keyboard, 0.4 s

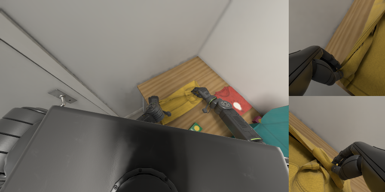R 360 635 310, -21 87 45, -37 -50 78, 0, tips 13 39 102, 19 49 106, 3 47 106, -10 40 102, -23 42 91. L 71 631 224, 0 100 8, -5 8 -100, 0, tips 14 -35 103, 18 -48 105, 4 -46 104, -10 -42 102, -23 -45 92. Base. Camera 1477, 0 91 41, 100 0 0

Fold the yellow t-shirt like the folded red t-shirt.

L> d2 f4 s4 i1
